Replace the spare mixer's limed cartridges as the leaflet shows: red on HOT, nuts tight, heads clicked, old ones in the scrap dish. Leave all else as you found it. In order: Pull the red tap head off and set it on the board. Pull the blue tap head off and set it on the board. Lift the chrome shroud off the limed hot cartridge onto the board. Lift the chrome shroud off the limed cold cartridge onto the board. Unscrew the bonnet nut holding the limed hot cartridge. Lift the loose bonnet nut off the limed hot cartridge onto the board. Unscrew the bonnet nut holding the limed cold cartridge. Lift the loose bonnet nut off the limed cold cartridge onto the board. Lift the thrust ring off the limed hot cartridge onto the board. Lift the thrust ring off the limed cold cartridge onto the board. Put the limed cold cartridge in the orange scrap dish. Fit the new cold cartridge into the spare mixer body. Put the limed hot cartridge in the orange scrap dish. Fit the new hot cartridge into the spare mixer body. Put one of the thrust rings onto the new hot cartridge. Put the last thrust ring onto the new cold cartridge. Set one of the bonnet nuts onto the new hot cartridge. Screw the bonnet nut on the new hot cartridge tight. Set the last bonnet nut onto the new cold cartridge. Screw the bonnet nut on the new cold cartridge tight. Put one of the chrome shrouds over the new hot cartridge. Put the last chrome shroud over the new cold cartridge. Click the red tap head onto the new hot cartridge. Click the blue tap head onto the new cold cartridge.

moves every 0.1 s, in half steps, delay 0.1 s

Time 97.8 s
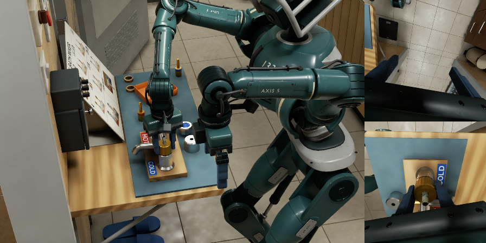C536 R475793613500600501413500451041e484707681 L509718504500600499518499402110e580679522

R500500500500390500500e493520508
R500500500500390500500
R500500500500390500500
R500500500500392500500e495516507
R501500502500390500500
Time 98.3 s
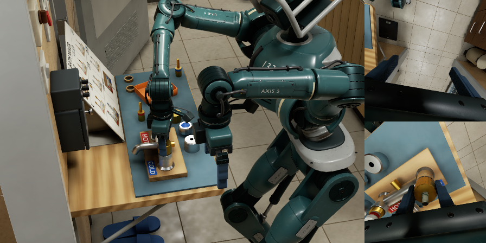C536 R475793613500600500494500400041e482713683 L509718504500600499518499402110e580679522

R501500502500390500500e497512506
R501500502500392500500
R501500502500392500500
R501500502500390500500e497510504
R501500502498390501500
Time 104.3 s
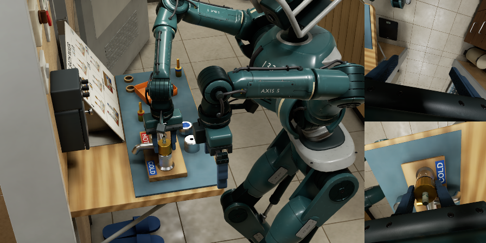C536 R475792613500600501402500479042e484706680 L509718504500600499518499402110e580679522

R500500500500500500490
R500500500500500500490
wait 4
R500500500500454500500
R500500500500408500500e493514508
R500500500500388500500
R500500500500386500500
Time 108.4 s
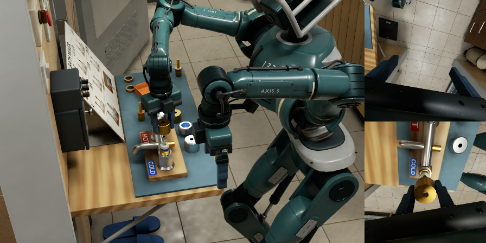C536 R475773613501600500587500549041e482712688 L509718504500600499518499402110e580679522

R517494507500530500500
R525494509500536500500
R535496510502538499500
R541500512502538499500
R542506514500538500500
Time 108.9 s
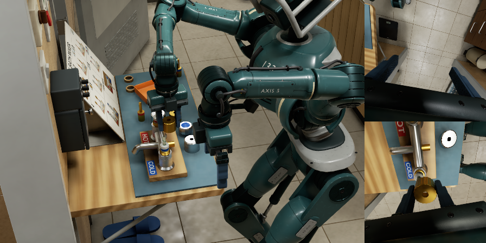C536 R481772614500600500597499526041e483709689 L509718504500600499518499402110e580679522

R541514512500536500500
R538520511500536500500e503490505
R535528510500538500500e503492501
R533534510499538498500e502496499
R526538506499538498500e498506496
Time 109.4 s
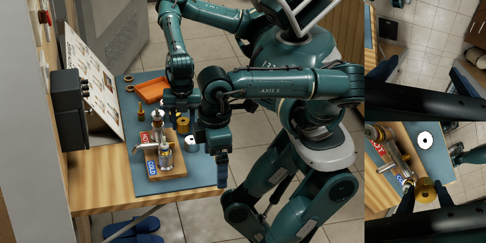C536 R491777618500600500600500492041e484706691 L509718504500600499518499402110e580679522

R522540506500538500500e497508495
R517542507500538500500e497510490
R514542504500536500500
R511544503500538500500
R508546502500538500500
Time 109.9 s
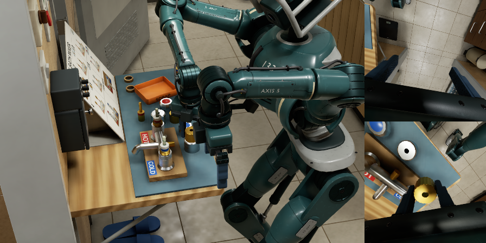C536 R496788619500600500591500459041e483708689 L509718504500600499518499402110e580679522

R508546502499538498500
R505544502499538498500
R503542501500536500500
R500538500500536500500
R500532500500538500500e499506489
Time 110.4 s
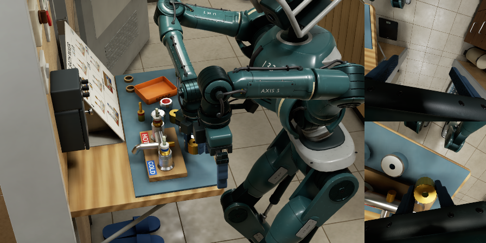C536 R498800620501600500571500430041e481714686 L509718504500600499518499402110e580679522

R500528500500536500500
R500524500500522500500
R500526500
R500528500
R500528500
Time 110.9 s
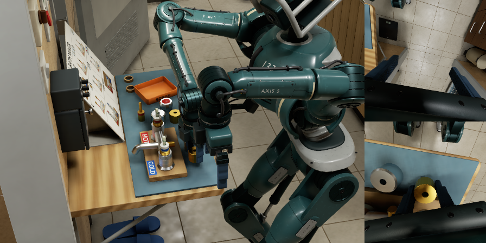C536 R498808620501600500553500415041e481717684 L509718504500600499518499402110e580679522

R500520500
R500510500
R500504500
hold
hold
R500502500500500500512
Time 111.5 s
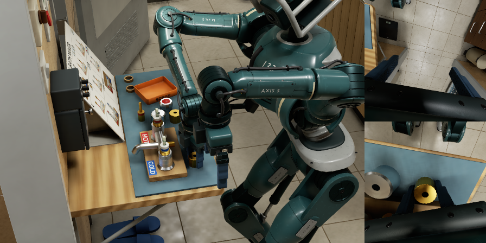C536 R498812620501600500553500415041e480720683 L509718504500600499518499402110e580679522

hold
hold
hold
R500488500
R500470500
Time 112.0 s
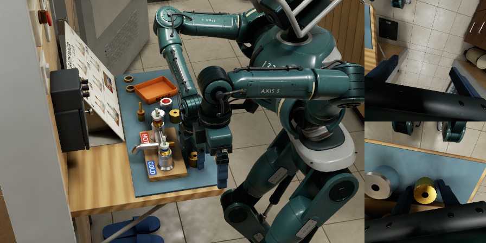C536 R498812620500600500553500415053e480720682 L509718504500600499518499402110e580679522

R500450500
R502438499
R496426505500504500490e511454521
R489412513500512500500e515446533
R474408528500518500500e517450552
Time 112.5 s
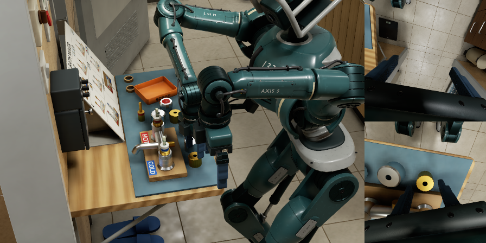C536 R498799620500600500552500415050e482712686 L509718504500600499518499402110e580679522

R459416545500522500500
R443432558500522500500
R433448569500522500500
R427464574502520499500
R424476578502520499500e521500573
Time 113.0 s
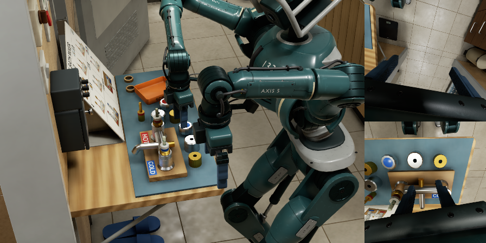C536 R486779632500600500535500406043e487703705 L509718504500600499518499402110e580679522

R428488573501522502500
R439502560501522502500
R458510544500516500500
R481506519
hold
